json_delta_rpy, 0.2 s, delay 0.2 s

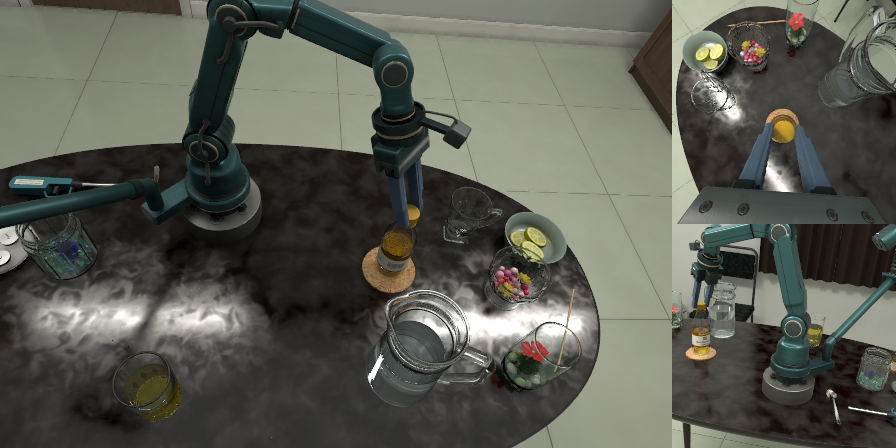R 308 136 181, 36 3 -93, 9 -100 0, 29. Camera 471 -282 724, -34 47 -81, 73 68 9

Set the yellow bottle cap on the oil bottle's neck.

{"arm": {"grip": 0.01}}
